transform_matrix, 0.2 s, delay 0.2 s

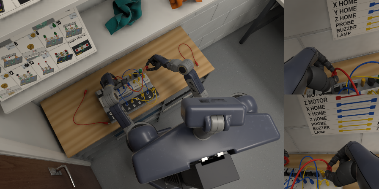R 503 44 227, -1 71 -70, 100 7 6, 2, tips 15 35 124, 16 58 125, 7 45 63, -10 43 56, -22 42 51. L 501 245 201, 30 -39 -87, -92 -38 -14, 2, tips 16 -35 124, 16 -58 125, 7 -45 63, -10 -43 56, -22 -42 51. Base. Camera -40 253 1444, 31 -10 -95, -29 -96 1
right matrix: -0.096 0.995 -0.011 0.503 0.696 0.075 0.714 0.044 0.712 0.061 -0.700 0.227; gripper: 0.002; thumb: 0.015 0.035 0.124; index: 0.016 0.058 0.125; middle: 0.007 0.045 0.063; ring: -0.010 0.043 0.056; little: -0.022 0.042 0.051
left matrix: 0.272 -0.916 0.296 0.501 -0.840 -0.376 -0.392 0.245 0.470 -0.142 -0.871 0.201; gripper: 0.002; thumb: 0.016 -0.035 0.124; index: 0.016 -0.058 0.125; middle: 0.007 -0.045 0.063; ring: -0.010 -0.043 0.056; little: -0.022 -0.042 0.051
base: 0.000 0.000 0.000

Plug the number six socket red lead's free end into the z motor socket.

right matrix: -0.040 0.999 -0.019 0.499 0.697 0.042 0.716 0.113 0.716 0.015 -0.698 0.251; gripper: 0.000; thumb: 0.017 0.050 0.118; index: 0.018 0.042 0.119; ring: -0.010 0.044 0.055; little: -0.021 0.042 0.051
left matrix: 0.386 -0.863 0.327 0.484 -0.658 -0.506 -0.558 0.289 0.647 0.000 -0.763 0.128; gripper: 0.000; thumb: 0.018 -0.052 0.118; index: 0.018 -0.042 0.119; middle: 0.007 -0.044 0.063
